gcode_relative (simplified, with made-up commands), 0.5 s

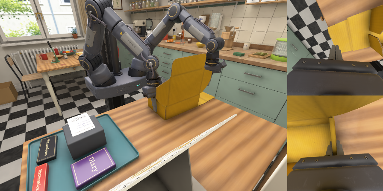R 519 -49 28, 22 -2 -97, -8 -100 0, 9. L 550 314 73, -1 5 -100, -47 -88 -3, 0. Base. Camera 947 -424 419, -72 50 -49, 58 81 -2

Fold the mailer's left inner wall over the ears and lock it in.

T1 G91 G1 X0.0 Y0.3 Z0.0 A0.0 B0.0 C0.0 S7.1
T2 G91 G1 X2.8 Y27.5 Z-35.2 A0.3 B-0.6 C13.8 S0.4
